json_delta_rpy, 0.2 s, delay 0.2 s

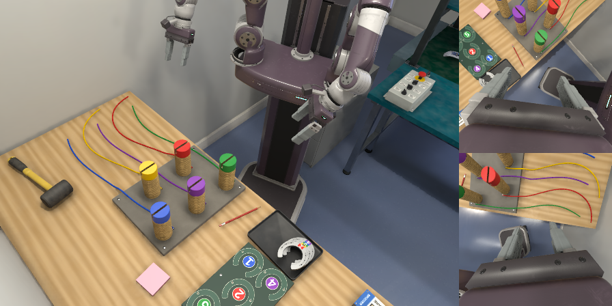R 220 -412 1136, 39 -2 -92, -1 -100 1, 56. L 387 117 1170, 18 -49 -86, -95 -31 -2, 94. Base. Camera 1209 225 1941, -62 -24 -75, -42 90 5

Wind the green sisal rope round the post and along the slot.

{"right": {"position": {"x": 4.6, "y": -21.0, "z": -17.1}, "rotation": {"roll": 0.3, "pitch": 0.5, "yaw": -7.7}}, "left": {"position": {"x": 13.5, "y": 21.4, "z": -8.3}, "rotation": {"roll": -2.7, "pitch": 1.6, "yaw": 6.0}}}
